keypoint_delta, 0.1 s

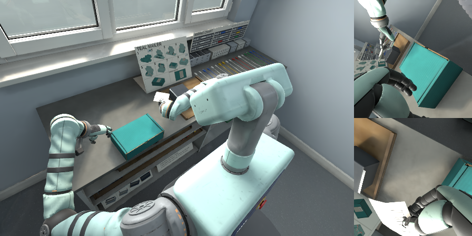R 7 640 669, -33 7 94, 2 100 -7, 0, tips 13 36 104, 19 44 105, 4 44 105. L -237 666 427, -13 98 16, -76 0 -65, 49, tips 12 -8 105, 17 -70 105, 4 -70 106. Base. Camera 1537, 11 75 66, 99 -14 0

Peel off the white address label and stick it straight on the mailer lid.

R515498473449505474449504474t502519491i498490496m500494497 L500500500496500497503500503t500500500i500500500m500500500
